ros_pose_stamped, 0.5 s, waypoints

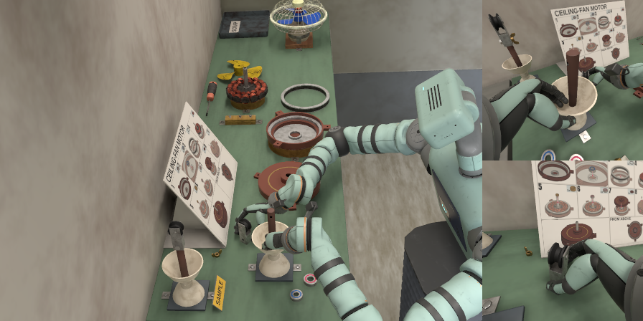R 644 -170 23, 47 48 -75, 72 -70 0, 43, tips 12 12 104, 18 67 106, 4 67 106. L 558 -16 122, -26 -54 -80, -96 25 14, 26, tips 12 -20 104, 18 -58 105, 4 -60 105. Base. Camera 680 1096 1224, -3 -80 -60, -99 9 -8
right_pose: {position: {x: 0.6443, y: -0.1704, z: 0.0235}, orientation: {x: -0.860, y: -0.365, z: -0.329, w: 0.137}}
right_gripper: {position: 0.0430}
right_thumb: {thumb_x: 0.0123, thumb_y: 0.0117, thumb_z: 0.1044}
right_index: {index_x: 0.0183, index_y: 0.0673, index_z: 0.1055}
right_middle: {middle_x: 0.0038, middle_y: 0.0673, middle_z: 0.1056}
left_pose: {position: {x: 0.5581, y: -0.0158, z: 0.1216}, orientation: {x: 0.599, y: -0.736, z: 0.137, w: 0.285}}
left_gripper: {position: 0.0264}
left_thumb: {thumb_x: 0.0115, thumb_y: -0.0202, thumb_z: 0.1045}
left_index: {index_x: 0.0176, index_y: -0.0580, index_z: 0.1050}
left_middle: {middle_x: 0.0038, middle_y: -0.0603, middle_z: 0.1050}
base: {forward: 0.0000, left: 0.0000, turn_left: 0.000}

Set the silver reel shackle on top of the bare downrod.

right_pose: {position: {x: 0.6438, y: -0.1700, z: 0.0241}, orientation: {x: -0.856, y: -0.370, z: -0.331, w: 0.142}}
right_gripper: {position: 0.0247}
right_thumb: {thumb_x: 0.0123, thumb_y: 0.0227, thumb_z: 0.1044}
right_index: {index_x: 0.0173, index_y: 0.0563, index_z: 0.1055}
right_middle: {middle_x: 0.0038, middle_y: 0.0563, middle_z: 0.1056}
left_pose: {position: {x: 0.5574, y: -0.0153, z: 0.1213}, orientation: {x: 0.600, y: -0.737, z: 0.135, w: 0.282}}
left_gripper: {position: 0.0124}
left_thumb: {thumb_x: 0.0137, thumb_y: -0.0302, thumb_z: 0.1025}
left_index: {index_x: 0.0176, index_y: -0.0530, index_z: 0.1045}
left_middle: {middle_x: 0.0038, middle_y: -0.0573, middle_z: 0.1040}
base: {forward: -0.0001, left: 0.0001, turn_left: 0.000}
